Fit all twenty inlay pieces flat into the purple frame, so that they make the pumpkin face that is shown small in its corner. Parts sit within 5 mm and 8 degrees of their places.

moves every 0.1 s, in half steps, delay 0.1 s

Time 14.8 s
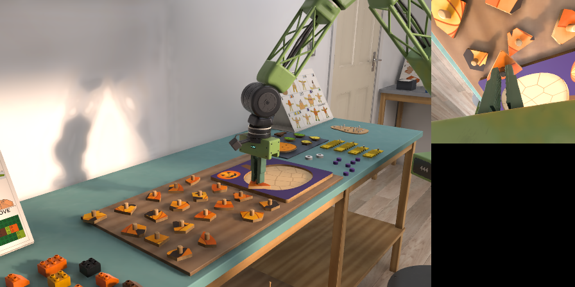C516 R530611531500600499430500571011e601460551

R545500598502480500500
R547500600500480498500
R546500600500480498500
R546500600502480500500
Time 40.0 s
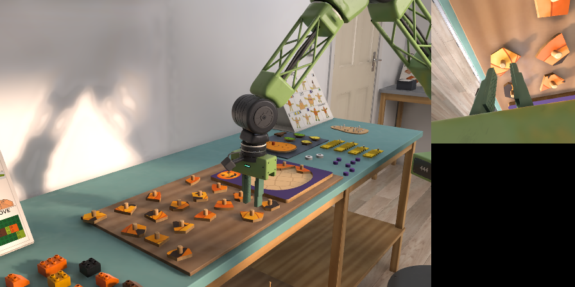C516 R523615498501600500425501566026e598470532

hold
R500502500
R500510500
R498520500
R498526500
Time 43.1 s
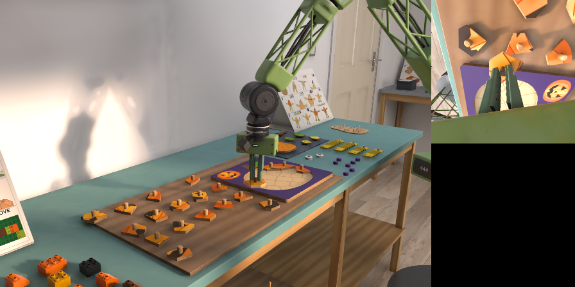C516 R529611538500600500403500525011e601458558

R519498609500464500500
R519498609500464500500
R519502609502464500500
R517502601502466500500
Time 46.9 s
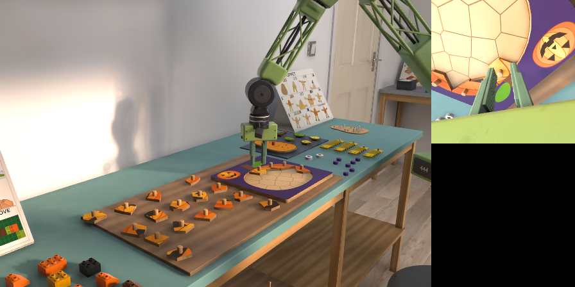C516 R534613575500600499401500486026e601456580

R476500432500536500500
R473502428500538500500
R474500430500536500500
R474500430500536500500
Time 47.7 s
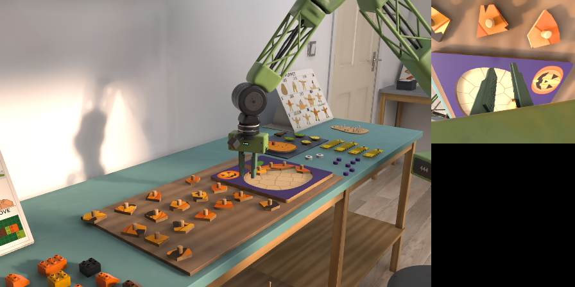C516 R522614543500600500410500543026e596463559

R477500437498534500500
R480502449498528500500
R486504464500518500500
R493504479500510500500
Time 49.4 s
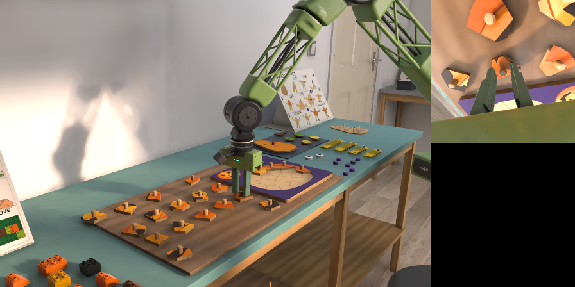C516 R517621530500600500422500563026e591471551

hold
hold
hold
hold
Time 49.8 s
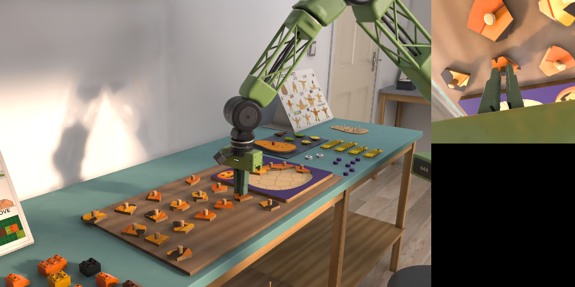C516 R517621530500600500422500563011e591471551

R500500500500500500497
hold
hold
R500488500
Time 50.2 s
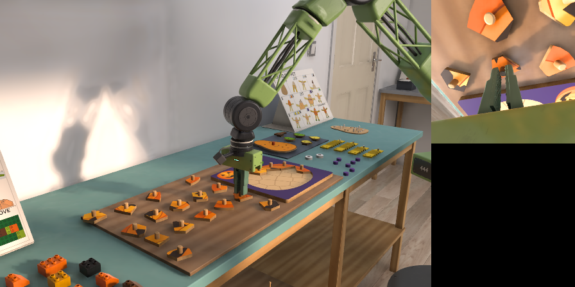C516 R517621530500600500422500563010e591471551

R500472502
R503458505500498500500
R509456512500494500500
R525468529500486500500
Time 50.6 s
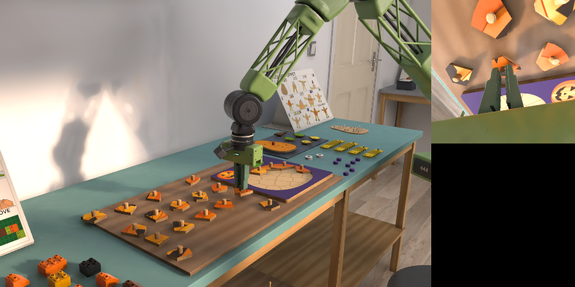C516 R518614531500600500421500562010e595466552

R542484550500478500500
R554494568500470500500
R563498576500464500500
R568498581500462500500
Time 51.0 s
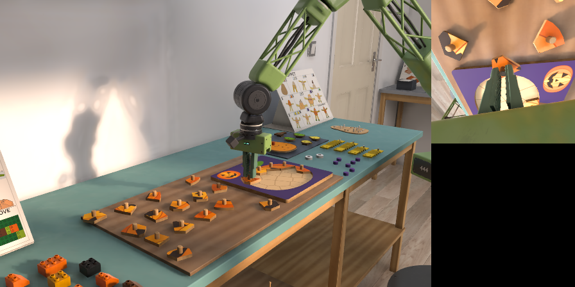C516 R526611540500600500413500549010e599460558

R568500583500462500500
R568500583502462500500
R568500583502462498500
R570500582502462498500
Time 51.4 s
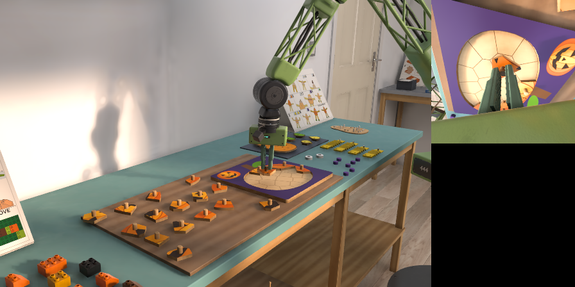C516 R541611558499600500402499522010e606452569

R568500583500462500500
R565498577500462500500
R560500573502466500500
R545502555502474498500
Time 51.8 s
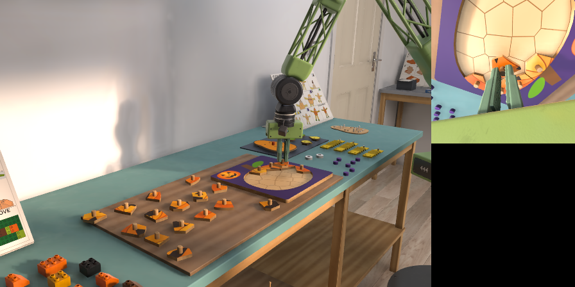C516 R557611578500600499401500489010e613445582

R531508536500484498500
R515518519500492500500
R506524507
R500524500502500500500
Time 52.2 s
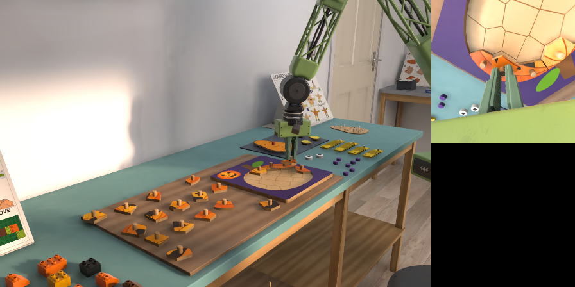C516 R563613585500600499402500478010e613445586

R500518500
R500510500
hold
hold
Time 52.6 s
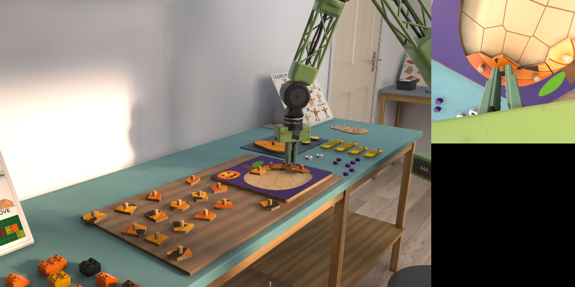C516 R563617585500600500402500478010e610448585

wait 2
R500502500
R500506500
R500510500
R500510502
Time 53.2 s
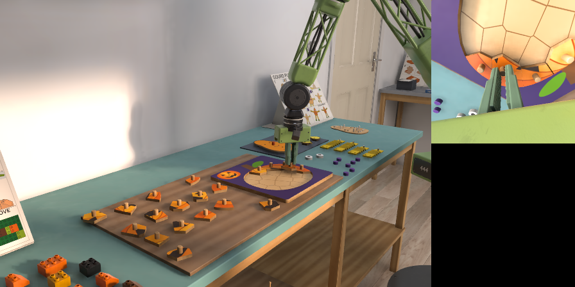C516 R563618585500600500402500478010e609449585

R503510503
R503508503
hold
R500502502
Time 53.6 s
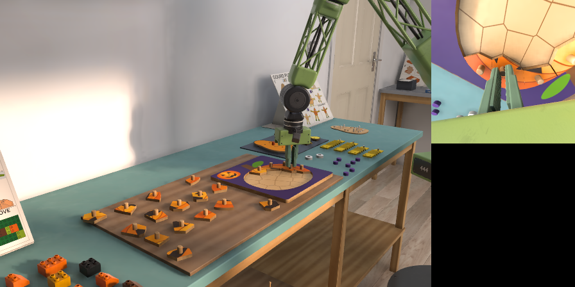C516 R564620586500600500402500478010e608449586

hold
hold
R500502500500502500515
hold
hold
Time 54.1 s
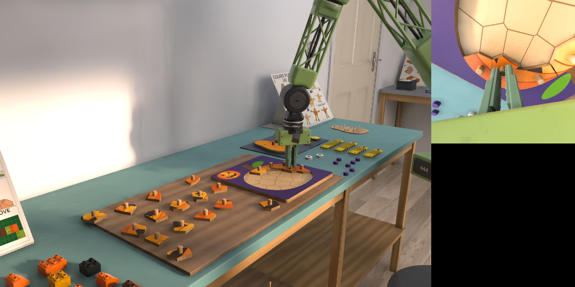C516 R564620586500600500402500479014e608450586

hold
R500496500
R500488500500498500500
R500478498
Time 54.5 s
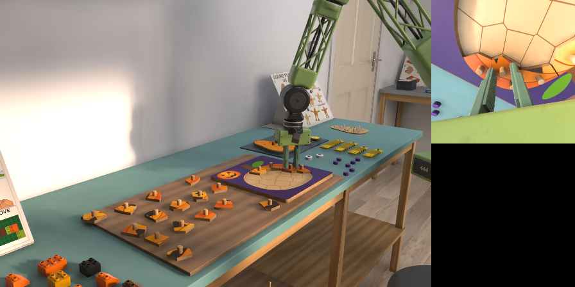C516 R564620586500600500402500479026e608449586

R492472492500498500500
R483472481
R466482459500496500500
R449494438500492500500
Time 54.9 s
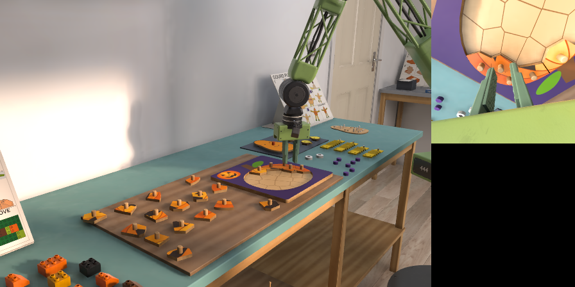C516 R562614584500600500402500478026e612446585

R436502424500490500500
R432500417500490500500
R429500414500490500500
R429500414498492500500
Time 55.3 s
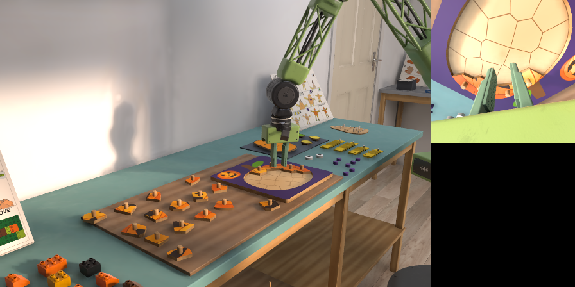C516 R547613566500600501404500470026e606452571

R429500414498492500500
R429500414500490500500
R427500414500490502500
R427500414498490502500
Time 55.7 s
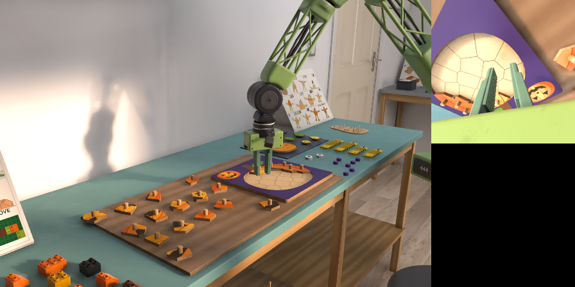C516 R533613549501600501406501465026e601458563

R427500414498490500500
R429502414498490500500
R429502416498490502500
R429500414500490502500
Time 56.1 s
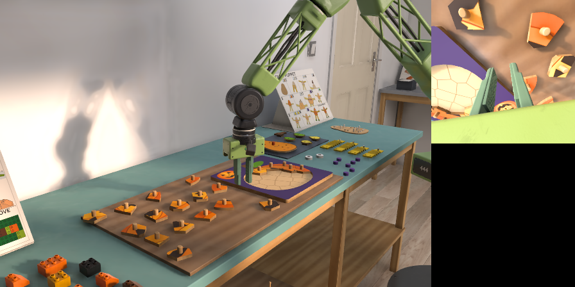C516 R517613530501600500409501458026e594467552

R427500414500490500500
R427500414498490500500
R427502416498492502500
R429502414498492502500
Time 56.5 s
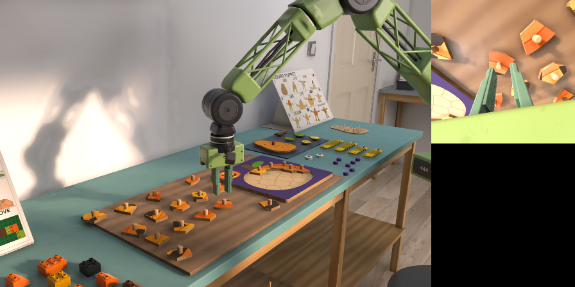C516 R501613511501600500413501451026e587478541

R429502414500490500500
R430502418500490500500
R438502426498492502500
R449502440498494502500
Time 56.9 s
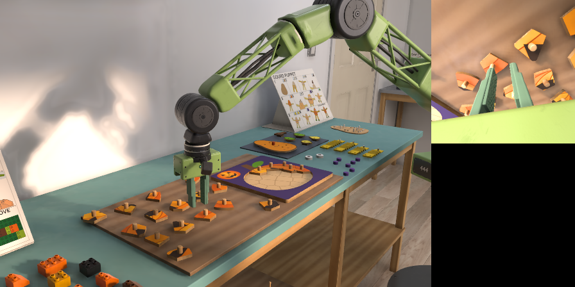C516 R486613493501600500417501445026e579494531

R468504460498496502500
R483508481
R493502495500498500500
hold
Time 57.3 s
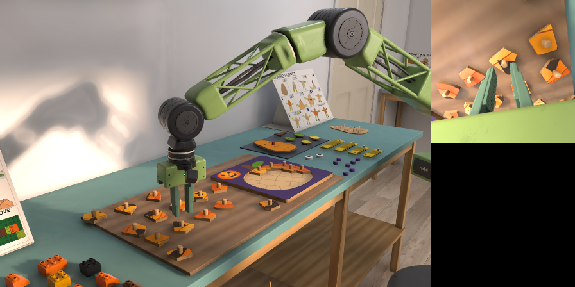C516 R478614483500600500418500442026e576504525

hold
hold
R502512500
R502522500
